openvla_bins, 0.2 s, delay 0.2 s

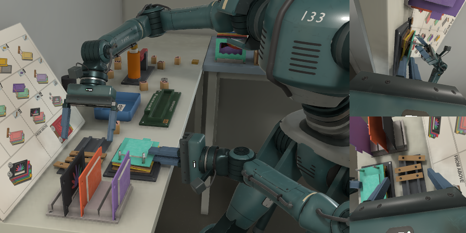R -210 45 984, -7 98 -17, -99 -6 9, 100. L -48 90 971, -94 -7 34, -6 -93 -37, 8. Base. Camera 517, 2 -91 -42

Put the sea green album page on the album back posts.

128 138 130 128 129 128 233 137 126 131 128 129 128 21 128 128 128
